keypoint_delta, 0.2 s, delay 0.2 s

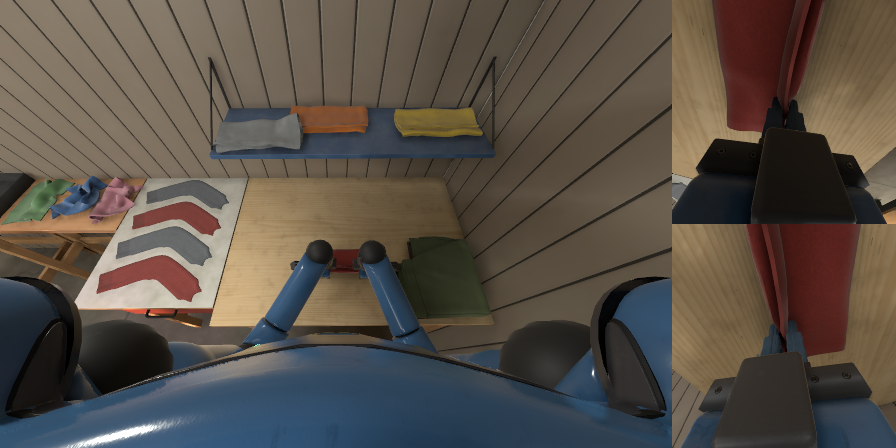R 103 805 300, 0 99 14, 0 -14 99, 13. L -43 803 302, 1 99 15, -1 15 -99, 10. Base. Head 0 58. Camera 826, 0 85 53, 100 0 0

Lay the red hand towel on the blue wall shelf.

R501468501501500506501502495 L500468500498500504498502495 B500500500
